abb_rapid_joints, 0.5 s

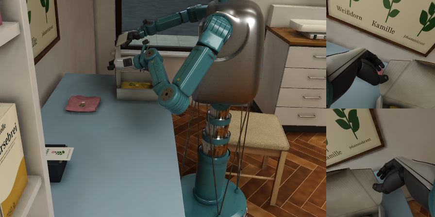R joints 75 59 -90 84 -25 14 174, 601 -238 205, 14 87 -47, 99 -16 0, 25, tips 15 27 124, 21 67 125, 4 67 125. L joints 28 36 -48 128 -11 -68 128, 504 103 204, 58 -67 -47, -76 -65 0, 24, tips 15 -27 124, 21 -67 125, 4 -66 125. Torso joints 356. Base. Camera -11 1495 710, 18 -88 -44, -97 -22 5
T_ROB_R: MoveAbsJ [75.5,59.5,-90.5,83.6,-25.0,14.5,173.6], vmax, fine, tool0;
T_ROB_R: g_MoveTo 25.1;
T_ROB_R: Set_thumb [15.2,26.8,124.1];
T_ROB_R: Set_index [21.2,66.8,125.0];
T_ROB_R: Set_middle [4.1,66.9,125.3];
T_ROB_L: MoveAbsJ [27.9,36.2,-48.3,128.1,-10.6,-67.8,128.1], vmax, fine, tool0;
T_ROB_L: g_MoveTo 24.2;
T_ROB_L: Set_thumb [14.9,-27.3,124.1];
T_ROB_L: Set_index [21.3,-66.5,125.3];
T_ROB_L: Set_middle [3.8,-66.4,125.2];
Set_torso [355.9];
Set_base [0.0,0.0,0.0];

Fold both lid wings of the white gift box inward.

T_ROB_R: MoveAbsJ [77.4,59.1,-93.6,86.1,-23.9,11.3,173.6], vmax, fine, tool0;
T_ROB_R: g_MoveTo 25.0;
T_ROB_R: Set_thumb [15.4,26.8,124.0];
T_ROB_R: Set_index [21.1,67.1,125.1];
T_ROB_R: Set_middle [4.3,67.4,125.2];
T_ROB_L: MoveAbsJ [29.1,33.3,-49.5,126.6,-11.7,-69.0,127.6], vmax, fine, tool0;
T_ROB_L: g_MoveTo 24.3;
T_ROB_L: Set_thumb [15.0,-27.1,124.1];
T_ROB_L: Set_index [21.2,-65.7,125.2];
T_ROB_L: Set_middle [3.8,-65.7,125.2];
